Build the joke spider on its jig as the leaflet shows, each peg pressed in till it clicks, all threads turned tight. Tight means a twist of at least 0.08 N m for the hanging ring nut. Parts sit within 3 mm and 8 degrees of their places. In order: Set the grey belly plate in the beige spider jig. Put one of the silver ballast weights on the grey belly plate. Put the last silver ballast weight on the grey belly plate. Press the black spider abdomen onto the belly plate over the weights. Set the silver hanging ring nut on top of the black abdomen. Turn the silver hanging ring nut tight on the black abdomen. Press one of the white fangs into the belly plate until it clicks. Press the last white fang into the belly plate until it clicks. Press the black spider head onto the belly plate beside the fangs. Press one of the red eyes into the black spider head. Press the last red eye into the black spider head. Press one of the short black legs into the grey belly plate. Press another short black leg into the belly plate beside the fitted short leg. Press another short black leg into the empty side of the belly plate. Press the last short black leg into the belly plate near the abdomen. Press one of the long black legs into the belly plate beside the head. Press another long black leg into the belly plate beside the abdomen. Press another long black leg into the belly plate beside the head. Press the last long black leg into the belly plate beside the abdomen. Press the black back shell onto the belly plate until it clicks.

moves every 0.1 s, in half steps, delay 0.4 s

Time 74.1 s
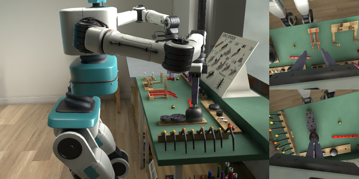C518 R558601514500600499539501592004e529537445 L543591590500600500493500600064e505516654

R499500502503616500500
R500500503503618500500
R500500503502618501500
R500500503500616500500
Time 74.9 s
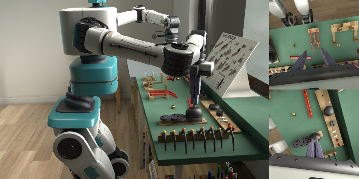C518 R558601514499600500583500445004e528540446 L543591590500600500493500600064e505516654

R504500501501618498500
R503500500501618498500
R503500500501616498500
R503500500501616498500
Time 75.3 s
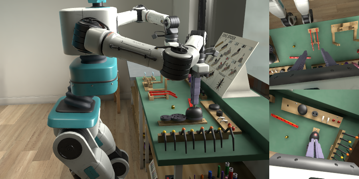C518 R558601514500600500511500401004e528543446 L543591590500600500493500600064e505516654

R503500500500616500500
R503500500500614500530
R503500500498596499500
R501500498500566497500
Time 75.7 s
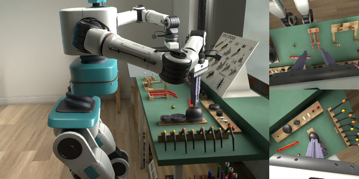C518 R558601514500600500430500428004e527546446 L543591590500600500493500600064e505516655

R501500498501512498500
R498500499500458500500
R500500500499418502500
R500500500500394500500
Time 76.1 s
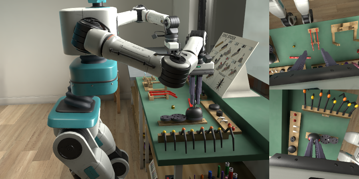C518 R559601514500600500400500497021e527549448 L543591590500600500493500600064e505516655

R500500500500384500500
R498500499500384500500
R500500500500384500500
R500500500500384500500
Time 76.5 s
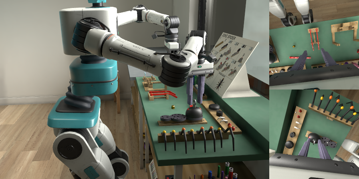C518 R559601514500600500408500460034e527548447 L543591590500600500493500600064e505516654

R500500500500384500500
R500500500500384500500
R499500502500384500500
R500500500500384500500
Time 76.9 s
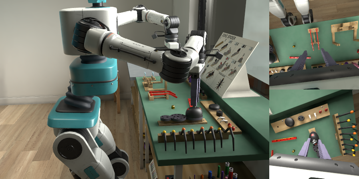C518 R559601514500600500472500404034e527545446 L543591590500600500493500600064e505516654

R500498500500384500500
R500500500500384500500
R500500500500382500500
R500500500500382500500
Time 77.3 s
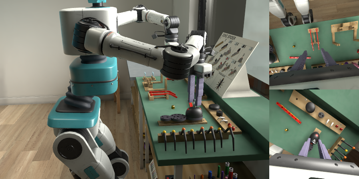C518 R558601514500600500556500417034e528542446 L543591590500600500493500600064e505516654

R500500500499384502500
R500500500499384502500
R500500500500384500500
R500500500500384500500
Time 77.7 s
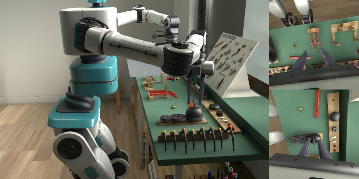C518 R559601514500600500600500491034e528540445 L543591590500600500493500600064e505516654

R500500500500384500500
R500500500500384500500
R500500500499384502500
R500500500499384502500
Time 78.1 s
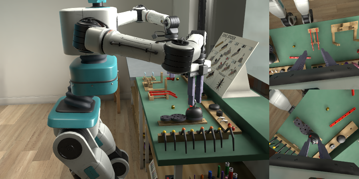C518 R559601514500600499571500571034e529538445 L543591590500600500493500600064e505516654

R500500500500384500500
R500500500500386500500
R500500500500406500500
R500500500500430500466
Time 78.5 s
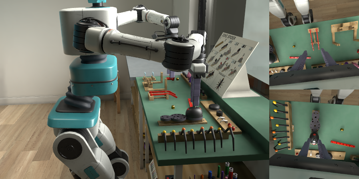C518 R559601514500600499491501600034e529536445 L543591590500600500493500600064e505516654

R500500500500462500500
R500500500500488500500
R500500500500498500500
hold
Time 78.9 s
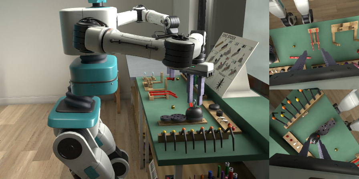C518 R559601514500600500424501565034e529535445 L543591590500600500493500600064e505516654

hold
hold
hold
R500500500500528500500
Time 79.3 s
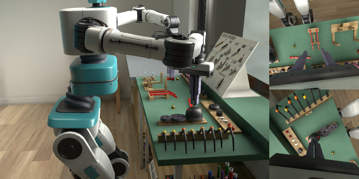C518 R558601514500600500417500556004e529534445 L543591590500600500493500600064e505516654

R500500500500558500500
R500500500500584500500
R500500500500604500500
R500500500500614500500
R500500500500616500500
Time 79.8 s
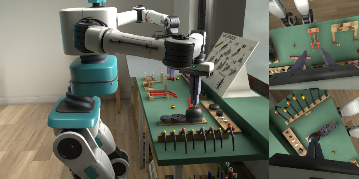C518 R558601514500600500427500568004e529535445 L543591590500600500493500600064e505516654

R500500500500616500500
R500500500500616500500
R500500500501616498500
R500500500501618498500e498504499
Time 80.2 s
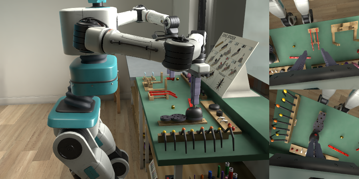C518 R559601514500600500485500599004e529536445 L543591590500600500493500600064e505516654

R500500500500618500500
R500500500500616500500
R500500500501616498500
R500500500501616498500
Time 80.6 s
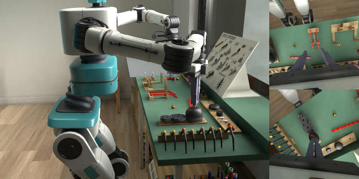C518 R559601514500600500566500575004e529538445 L543591590500600500493500600064e505516654

R502500501500616500500
R502500501500616500500
R502500501501616498500
R500500500501616498500
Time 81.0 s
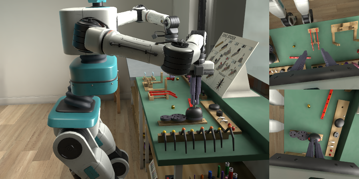C518 R558601514500600500600500496004e528539445 L543591590500600500493500600064e505516654

R500500500500616500500
R502500501500616500500
R502500501498616499500
R500500500498618499500
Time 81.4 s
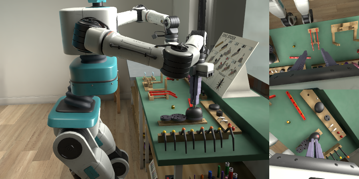C518 R558601514500600500561500421004e528542446 L543591590500600500493500600064e505516654

R500500500501618498500
R501500498501616498500
R501500498500616500500e499506502
R502500501500612500530
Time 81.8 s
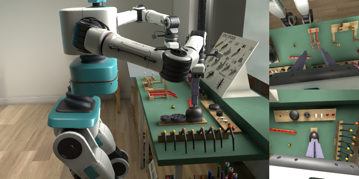C518 R558602514500600500478500402004e528545446 L543591590500600500493500600064e505516654

R500500500498594499500
R500500500498566499500
R500500500500512500500
R501500498500458500500
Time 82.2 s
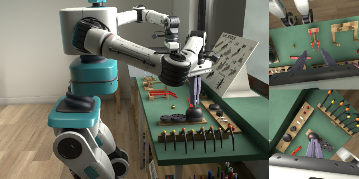C518 R558602514500600501411500455004e527547447 L543591590500600500493500600064e505516654

R500500500500418500500
R500500500500394500500
R500500500500386500500
R500500500500384500500
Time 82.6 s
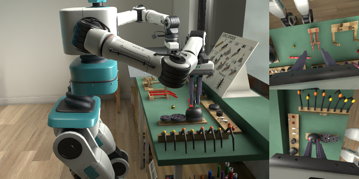C518 R558602514500600500400500498026e527549447 L543591590500600500493500600064e505516654

R500500500500384500500
R500500500500384500500
R500500500500384500500
R500498500500384500500
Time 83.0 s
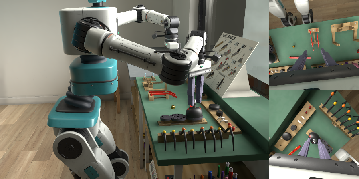C518 R558602514500600500426500432034e527546447 L543591590500600500493500600064e505516654

R500500500500384500500
R500500500500384500500
R500500500500384500500
R500500500500382500500
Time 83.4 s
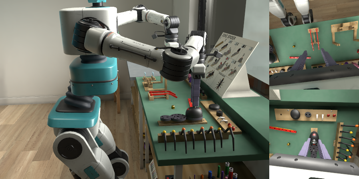C518 R559602514500600500505500400034e528543446 L543591590500600500493500600064e505516654

R500500500500382500500
R500500500500384500500
R500500500500384500500
R500500500499384502500
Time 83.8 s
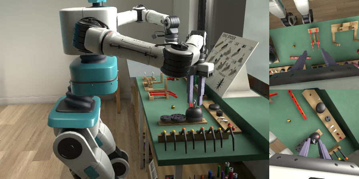C518 R559602514500600500580500440034e528540446 L543591590500600500493500600064e505516654

R500500500499384502500
R500500500500384500500
R500500500500384500500
R500500500500384500500
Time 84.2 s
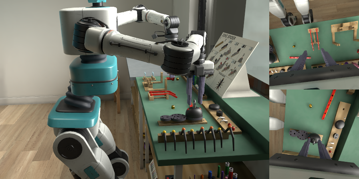C518 R559602514500600500597500524034e528538445 L543591590500600500493500600064e505516654

R500500500500384500500
R500500500500384500500
R500500500500384500500
R500500500500388500500
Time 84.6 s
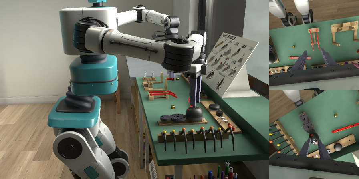C518 R559602514500600500543500590034e529537445 L543591590500600500493500600064e505516654

R500500500500406500500
R500500500500430500466
R500500500500460500500
hold
